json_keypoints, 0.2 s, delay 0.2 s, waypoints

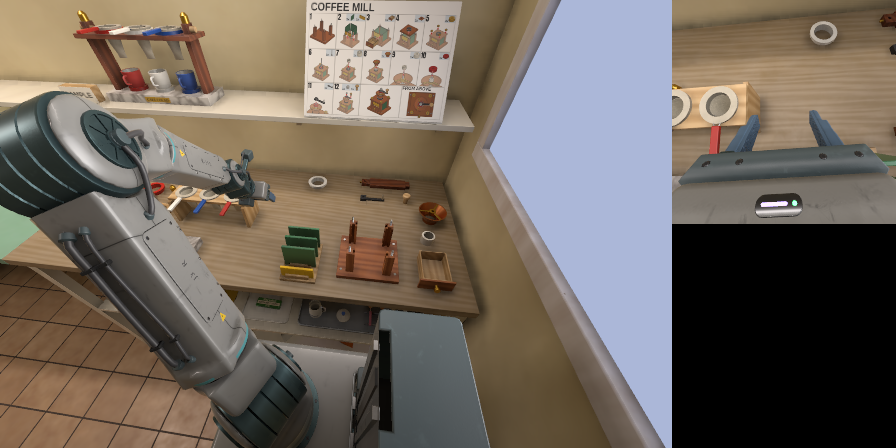R 251 -522 1011, 0 -62 -79, -100 -1 0, 71. Base. Head -83 46. Camera -67 70 1533, 8 -69 -72, -99 -12 0
{"arm": {"points": [250.2, -447.6, 1105.7, 296.1, -521.4, 1011.3, 205.3, -522.0, 1011.3]}, "base": [0.0, 0.0, 0.000], "head": [-1.449, 0.800]}

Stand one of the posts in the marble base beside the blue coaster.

{"arm": {"points": [155.2, -504.7, 1109.6, 201.7, -573.3, 1011.7, 110.9, -573.8, 1011.0]}, "base": [0.0, 0.0, -0.001], "head": [-1.437, 0.797]}
